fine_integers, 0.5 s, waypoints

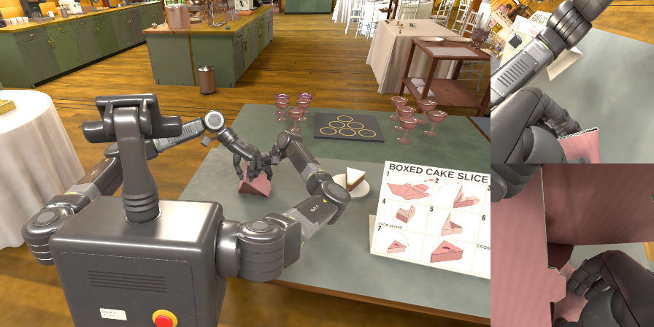R 622 -184 797, 0 1 -100, 29 96 1, 37, tips 16 22 124, 20 75 125, 4 74 125, -12 75 122, -28 77 109. L 483 -157 917, -9 -13 -99, 27 95 -15, 21, tips 15 -18 125, 22 -53 126, 5 -54 124, -12 -55 122, -27 -82 109. Base. Camera -343 -259 1508, 83 12 -54, 12 -99 -3
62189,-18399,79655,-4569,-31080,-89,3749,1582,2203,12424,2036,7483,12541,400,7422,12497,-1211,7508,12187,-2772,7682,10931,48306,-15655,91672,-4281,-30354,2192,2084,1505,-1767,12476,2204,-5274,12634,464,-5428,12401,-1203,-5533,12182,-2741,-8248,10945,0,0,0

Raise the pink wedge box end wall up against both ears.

63043,-19985,80568,-4868,-31079,3,4321,1445,1721,12441,2083,7443,12551,400,7523,12497,-1211,7608,12187,-2766,7699,10930,48335,-15636,91495,-4203,-30434,2229,570,1909,-4993,11575,1864,-2773,11431,464,-4628,12001,-1179,-5331,12117,-2741,-8148,10945,-15,-1,-5
